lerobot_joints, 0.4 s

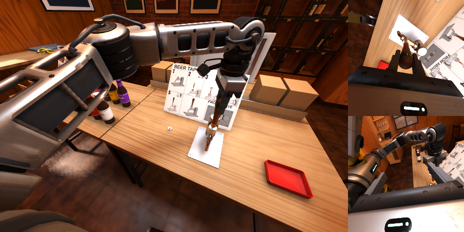R joints 25 56 21 117 -40 83 -29, 316 -226 434, 8 99 -15, 100 -8 -4, 110. L joints 103 0 -92 66 -77 93 166, 472 -54 249, 0 0 -100, 99 17 0, 30. Torso joints 435. Base. Camera 121 21 495, 72 19 -67, 25 -97 0
{"right_j1.pos": 25.1, "right_j2.pos": 56.3, "right_j3.pos": 20.5, "right_j4.pos": 117.0, "right_j5.pos": -40.3, "right_j6.pos": 82.9, "right_j7.pos": -29.2, "right_grip.pos": 100, "left_j1.pos": 103.3, "left_j2.pos": 0.0, "left_j3.pos": -92.1, "left_j4.pos": 66.4, "left_j5.pos": -77.1, "left_j6.pos": 93.3, "left_j7.pos": 166.2, "left_grip.pos": 28, "t1.pos": 435.0, "forward.pos": 0.0, "left.pos": 0.0, "turn_left.pos": 0.0}

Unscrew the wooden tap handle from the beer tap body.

{"right_j1.pos": 25.1, "right_j2.pos": 56.3, "right_j3.pos": 20.6, "right_j4.pos": 117.0, "right_j5.pos": -40.3, "right_j6.pos": 82.9, "right_j7.pos": -29.2, "right_grip.pos": 100, "left_j1.pos": 103.3, "left_j2.pos": -0.1, "left_j3.pos": -92.1, "left_j4.pos": 66.2, "left_j5.pos": -77.0, "left_j6.pos": 93.4, "left_j7.pos": 167.0, "left_grip.pos": 42, "t1.pos": 435.0, "forward.pos": 0.0, "left.pos": 0.0, "turn_left.pos": 0.0}
